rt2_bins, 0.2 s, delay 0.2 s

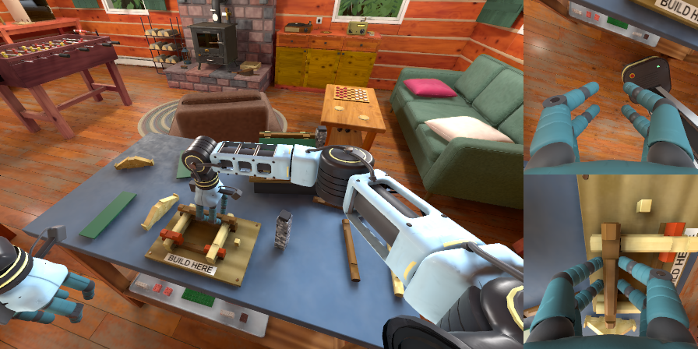R 538 -52 64, 0 1 -100, -79 62 1, 16, tips 19 -16 130, 19 16 131, -19 16 130, -19 -16 130. L 381 244 139, 0 0 -100, -37 -93 0, 31, tips 18 24 131, 19 -23 131, -19 -24 131, -19 24 131. Base. Head -23 42. Camera 131 -31 571, 68 -29 -67, -39 -92 0

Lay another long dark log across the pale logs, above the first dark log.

0 129 128 127 128 128 128 219 128 119 131 128 143 134 128 141 133 128 116 133 128 128 128 128 128 128 183 128 128 128 128 128 128 128 128 128 128 128 128 128 128 128 128 128
